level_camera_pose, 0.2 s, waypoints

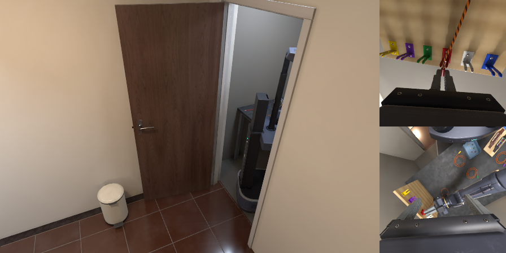R 1172 898 1599, 0 100 0, 10 0 99, 110. L 1332 1085 1467, 24 -12 -96, 97 0 24, 8. Base. Camera 2210, 0 56 83, 100 -1 0
R793725650500600500510500599110 L833771617524488404597500524008 B500500500

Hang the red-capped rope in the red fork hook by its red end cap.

L834773615524488404597500524000
